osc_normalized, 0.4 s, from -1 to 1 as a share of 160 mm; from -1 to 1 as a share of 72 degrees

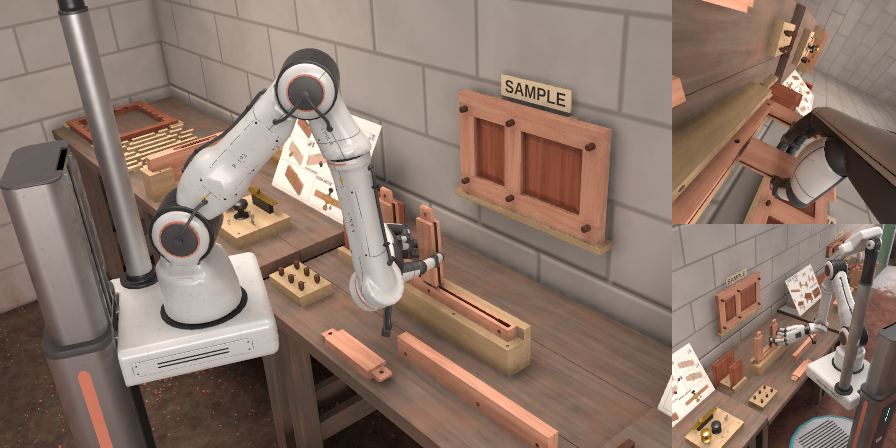R 557 119 183, 89 38 -25, -40 92 -2, 44, tips 18 34 176, 32 99 178, 9 98 178, -14 61 79, -31 60 72. Base. Camera 100 -1293 1044, 16 87 -46, 97 -23 -10

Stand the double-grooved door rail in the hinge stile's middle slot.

[0.019, 0.008, -0.020, -0.003, 0.015, 0.002, 0.58, 0.011, 0.000, 0.000, 0.000, 0.000, 0.000, 0.000, 0.000, 0.000, 0.000, 0.000, 0.000, 0.000, 0.000, 0.000, 0.000, 0.000, 0.000]
